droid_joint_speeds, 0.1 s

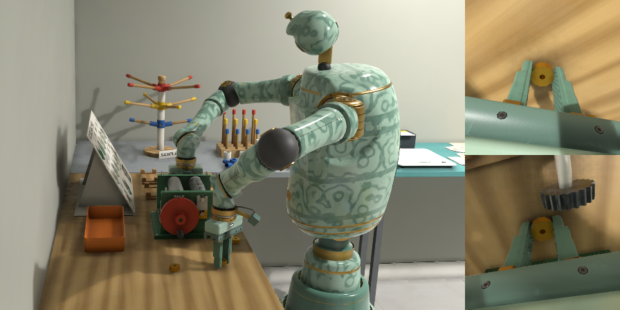R joints 89 45 -110 100 -124 76 122, 463 -233 24, 0 0 -100, -99 -10 0, 27. L joints 95 53 -125 121 86 -70 54, 368 250 20, 0 0 -100, 63 77 0, 27. Torso joints 312. Base. Camera 503 1817 708, -9 -97 -25, -100 8 5

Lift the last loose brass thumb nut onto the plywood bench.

[-0.04, -0.02, 0.00, -0.07, 0.01, -0.04, -0.03, 0.87, -0.07, -0.07, 0.01, -0.07, -0.05, 0.04, 0.02, 0.87, 0.000, 0.000, 0.000, 0.00]
